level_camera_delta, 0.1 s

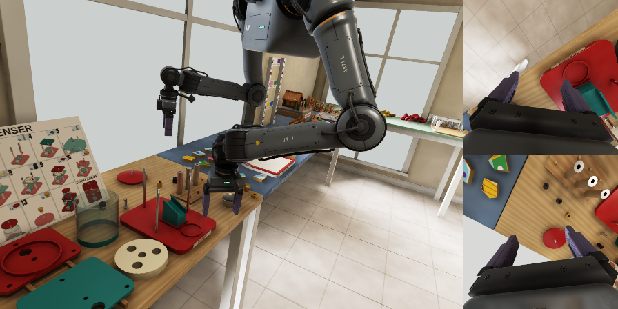R -218 346 1136, 0 100 0, 26 0 -97, 94. L 25 473 774, 0 100 -1, -97 0 -26, 86. Base. Camera 550, 4 35 94, 99 -12 0

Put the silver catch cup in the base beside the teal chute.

R500500500 L504501518500497500500 B500500500
